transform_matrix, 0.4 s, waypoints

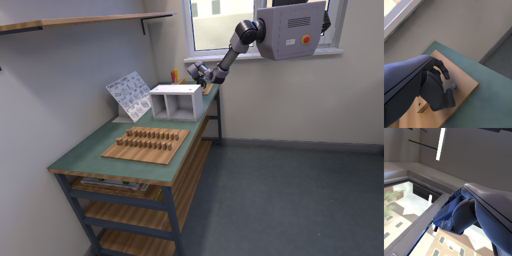R 488 -268 1567, 98 -7 17, -15 23 96, 36, tips 15 22 124, 23 72 125, 5 73 124, -13 73 121, -33 69 109. L 598 363 839, 0 0 -100, -74 68 0, 13, tips 16 -27 108, 23 -66 110, 5 -44 75, -11 -40 66, -27 -37 60. Base. Camera -1125 769 1417, 87 -14 -47, -21 -97 -11
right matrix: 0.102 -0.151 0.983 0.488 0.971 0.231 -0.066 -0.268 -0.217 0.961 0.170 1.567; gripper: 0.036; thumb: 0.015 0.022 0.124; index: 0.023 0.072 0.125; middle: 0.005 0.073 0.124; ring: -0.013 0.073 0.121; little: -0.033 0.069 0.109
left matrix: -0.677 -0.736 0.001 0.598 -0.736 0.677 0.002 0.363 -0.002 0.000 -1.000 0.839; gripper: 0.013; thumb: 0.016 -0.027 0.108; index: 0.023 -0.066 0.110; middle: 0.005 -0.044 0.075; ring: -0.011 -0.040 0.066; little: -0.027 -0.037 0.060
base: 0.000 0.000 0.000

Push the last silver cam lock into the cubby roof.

right matrix: 0.103 -0.152 0.983 0.488 0.970 0.233 -0.065 -0.268 -0.219 0.961 0.171 1.568; gripper: 0.021; thumb: 0.019 0.061 0.108; index: 0.021 0.051 0.119; middle: 0.005 0.063 0.122; ring: -0.013 0.068 0.120; little: -0.033 0.070 0.109
left matrix: -0.677 -0.736 0.002 0.600 -0.736 0.677 0.001 0.362 -0.002 0.000 -1.000 0.813; gripper: 0.012; thumb: 0.015 -0.027 0.108; index: 0.022 -0.066 0.110; middle: 0.005 -0.043 0.074; ring: -0.011 -0.040 0.067
